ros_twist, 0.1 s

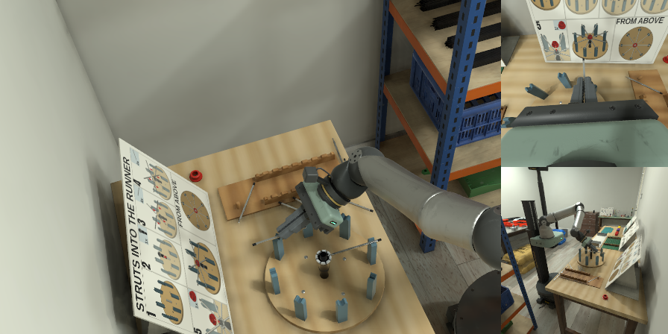R 636 -147 134, 81 3 -59, 3 -100 0, 3. Base. Camera 782 581 1313, -8 -61 -79, -96 27 -11

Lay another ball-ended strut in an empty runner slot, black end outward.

twist: {linear: {x: -0.009, y: 0.168, z: -0.013}, angular: {x: 0.00, y: 0.00, z: -0.12}}
gripper: {position: 0.000}
cmd_vel: {linear: {x: 0.000, y: 0.000}, angular: {z: 0.00}}
